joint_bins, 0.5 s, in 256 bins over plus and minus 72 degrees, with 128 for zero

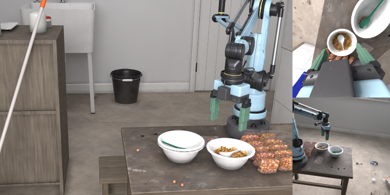R joints -56 -5 111 0 90 21, 174 256 156, 0 0 -100, 58 -82 0, 94. Camera 564 1317 597, -12 -94 -32, -99 12 3

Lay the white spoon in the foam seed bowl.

128 126 123 128 127 128 255
